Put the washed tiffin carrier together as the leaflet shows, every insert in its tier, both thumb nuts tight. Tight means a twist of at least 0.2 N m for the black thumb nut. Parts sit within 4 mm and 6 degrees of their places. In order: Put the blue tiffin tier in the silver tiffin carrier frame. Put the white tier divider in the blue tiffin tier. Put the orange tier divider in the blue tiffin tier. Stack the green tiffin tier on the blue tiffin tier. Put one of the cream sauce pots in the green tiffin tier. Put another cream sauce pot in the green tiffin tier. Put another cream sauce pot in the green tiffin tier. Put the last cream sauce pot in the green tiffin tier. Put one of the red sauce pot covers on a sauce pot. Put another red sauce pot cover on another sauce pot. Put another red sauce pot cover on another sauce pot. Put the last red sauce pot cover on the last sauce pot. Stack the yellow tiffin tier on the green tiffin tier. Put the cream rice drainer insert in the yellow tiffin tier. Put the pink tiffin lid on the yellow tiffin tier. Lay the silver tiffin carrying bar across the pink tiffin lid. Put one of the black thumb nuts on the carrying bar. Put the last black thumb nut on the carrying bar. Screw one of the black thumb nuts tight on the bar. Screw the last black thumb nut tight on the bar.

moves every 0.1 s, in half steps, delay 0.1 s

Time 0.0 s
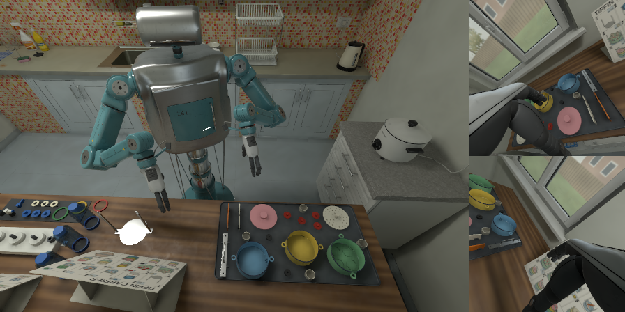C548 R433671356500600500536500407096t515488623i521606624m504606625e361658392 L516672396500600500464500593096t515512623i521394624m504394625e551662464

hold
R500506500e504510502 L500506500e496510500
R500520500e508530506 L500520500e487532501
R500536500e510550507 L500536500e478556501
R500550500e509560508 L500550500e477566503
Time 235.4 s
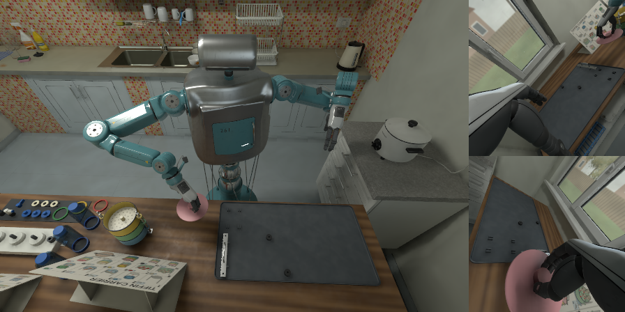C548 R453697362500600500569500427028t515525624i521567625m504568625e370637404 L595646408500600500524500597096t515512623i521394624m504394625e625649476

R395470487500510500500
R396468489499510502500
R396468489499508502500
R396470489500508500500e495442567
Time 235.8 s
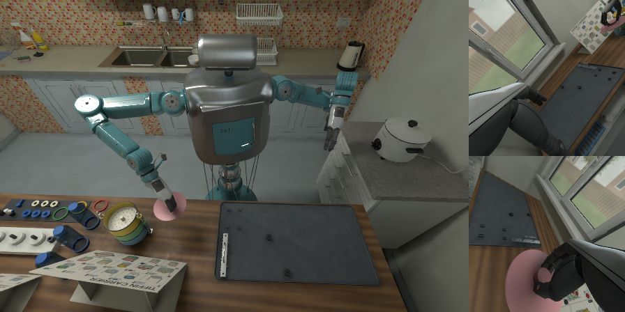C548 R428689359500600499563499422028t515524624i521567625m504568625e363615424 L595646408500600500524500597096t515512623i521394624m504394625e625649476

R395470487500510500500
R395470487500510500500
R396470489502508501500
R396468489502508501500
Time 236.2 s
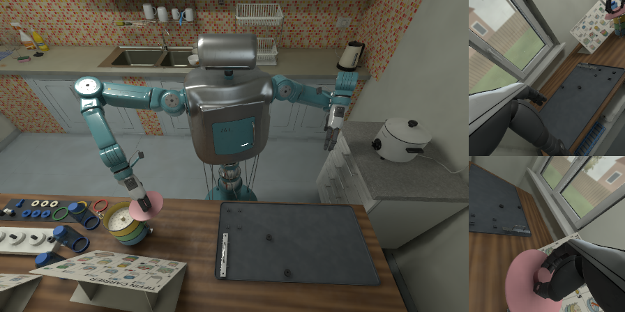C548 R406683356500600499558499418028t515524624i521567625m504568625e363607435 L595646408500600500524500597096t515512623i521394624m504394625e625649476

R396468489500508500500
R399484491500508500500
R408510490500508500500
R429534493501506503500
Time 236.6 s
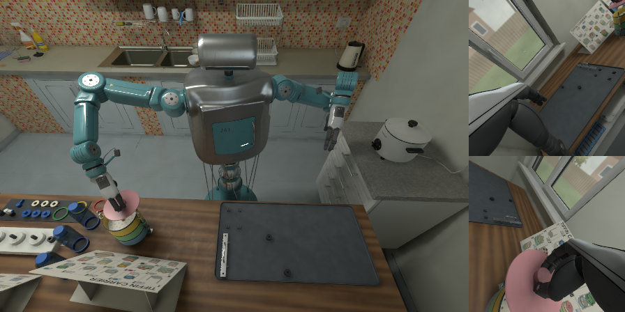C548 R387680354501600499553499415028t515524624i521567625m504568625e363607440 L595646408500600500524500597096t515512623i521394624m504394625e625649476

R460548496501504503500
R486542498
hold
R502504501
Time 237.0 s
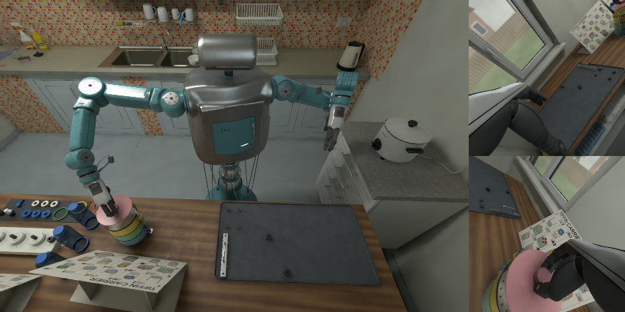C548 R379688353500600500551500414028t515524624i521567625m504568625e362611438 L595646408500600500524500597096t515512623i521394624m504394625e625649476

hold
hold
R500520500
R501540498
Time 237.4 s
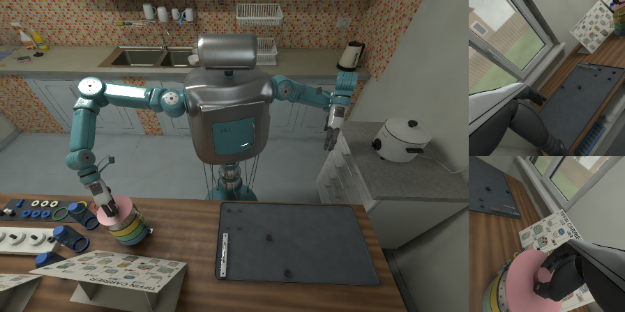C548 R380688354500600500551500414028t515524624i521567625m504568625e362611438 L595646408500600500524500597096t515512623i521394624m504394625e625649476

R501550498497500501500
R501544498
R502534501
R500522500
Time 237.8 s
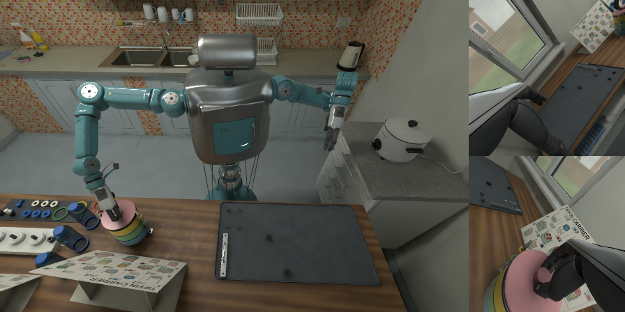C548 R380699353499600499551499414028t515524624i521567625m504568625e362614434 L595646408500600500524500597096t515512623i521394624m504394625e625649476

R500510500
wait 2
R500502500t501510498i500494499m500497499
Rt499500500i500499500m500499500
Rt500499500i500501500m500501500
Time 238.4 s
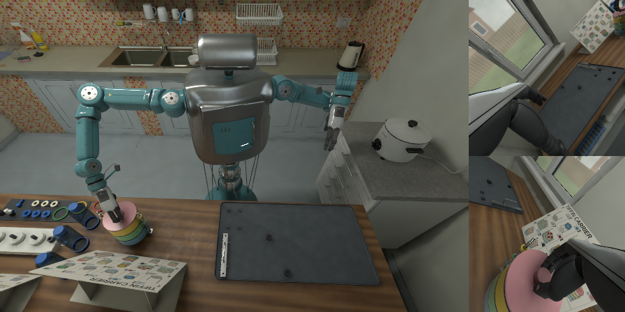C548 R380700353499600499551499414029t515524624i521568626m504568625e362615434 L595646408500600500524500597096t515512623i521394624m504394625e625649476

Rt500499500i500502500m500502500
Rt500499500i500502500m500503500
Rt500498500i500503500m500503500
Rt500494500i500507500m500506500
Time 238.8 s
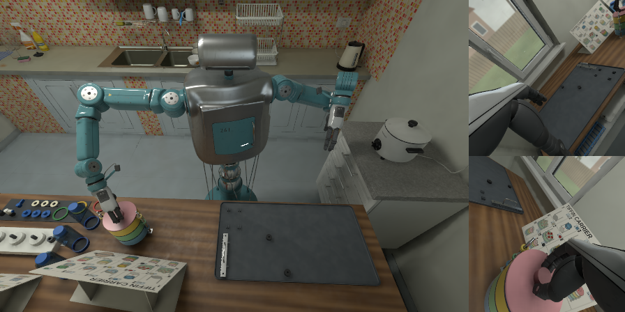C548 R380700353499600499551499414034t515522624i521570626m504571626e362615434 L595646408500600500524500597096t515512623i521394624m504394625e625649476

Rt500493500
Ri500503500
Rt500499500
R500488500
